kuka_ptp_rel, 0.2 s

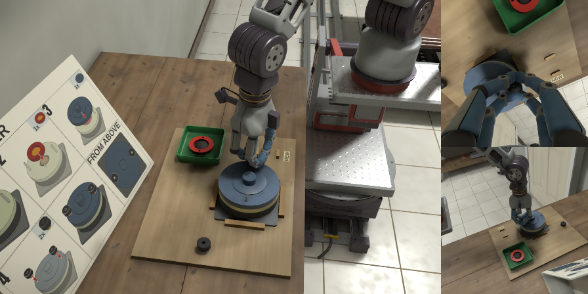R joints 37 30 105 1 45 171, 735 -319 88, 0 1 -100, -88 47 1, 0, tips 19 -3 145, 18 6 145, -18 6 146, -18 -2 145. Torso joints 351. Base. Camera 1399 -283 720, -73 -11 -67, -15 99 0

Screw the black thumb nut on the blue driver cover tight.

PTP_REL {A1 -0.07, A2 -0.02, A3 0.05, A4 0.02, A5 0.02, A6 -2.16}
SET_thumb({thumb_x -0.5, thumb_y -35.0, thumb_z 26.5})
SET_index({index_x 0.0, index_y 41.0, index_z 41.0})
SET_middle({middle_x 0.0, middle_y 42.5, middle_z 42.5})
SET_ring({ring_x 0.0, ring_y -43.0, ring_z 41.5})
